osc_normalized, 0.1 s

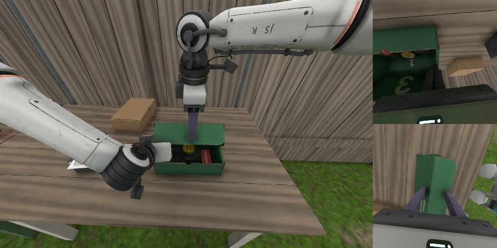R 470 -10 205, 9 1 -100, -100 -1 -9, 64. L 486 114 113, 79 1 -61, -5 100 -4, 2. Base. Camera 155 2 473, 78 1 -62, 2 -100 0

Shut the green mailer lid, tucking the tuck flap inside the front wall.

[0.000, 0.000, 0.000, 0.000, 0.000, 0.000, 0.00, 0.000, 0.000, 0.000, 0.000, 0.000, 0.000, 1.00, 0.000, 0.000, 0.000]
